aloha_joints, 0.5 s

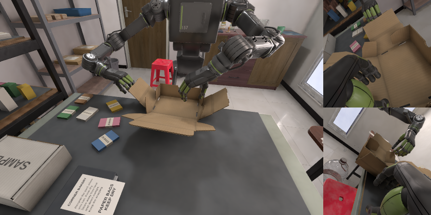R joints 33 52 -32 73 119 -82 -89, 457 -286 58, 4 40 -91, 5 91 40, 42, tips 16 21 124, 21 77 125, 4 79 125, -13 83 122, -28 85 109. L joints 70 21 -65 66 96 -75 -47, 539 36 118, -9 -1 -100, -6 100 0, 44, tips 15 -17 124, 21 -76 125, 4 -76 125, -13 -77 122, -28 -78 109. Torso joints 381. Base. Camera 1048 18 437, -78 -17 -61, -21 98 -1
[1.218, 0.367, -1.136, 1.159, 1.676, -1.313, -0.820, 0.46, 0.015, -0.017, 0.124, 0.021, -0.076, 0.125, 0.004, -0.076, 0.125, -0.013, -0.077, 0.122, -0.028, -0.078, 0.109, 0.579, 0.915, -0.557, 1.270, 2.083, -1.423, -1.557, 0.44, 0.016, 0.021, 0.124, 0.021, 0.077, 0.125, 0.004, 0.079, 0.125, -0.013, 0.083, 0.122, -0.028, 0.085, 0.109, 0.381, 0.000, 0.000, 0.000]

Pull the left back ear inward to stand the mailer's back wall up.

[1.279, 0.169, -1.110, 0.564, 1.762, -1.523, -1.245, 0.46, 0.015, -0.017, 0.124, 0.021, -0.077, 0.125, 0.004, -0.076, 0.125, -0.013, -0.076, 0.122, -0.028, -0.078, 0.109, 0.577, 0.917, -0.556, 1.275, 2.083, -1.421, -1.555, 0.59, 0.015, 0.011, 0.124, 0.021, 0.082, 0.126, 0.004, 0.083, 0.125, -0.013, 0.083, 0.122, -0.028, 0.085, 0.109, 0.381, 0.000, 0.000, 0.000]
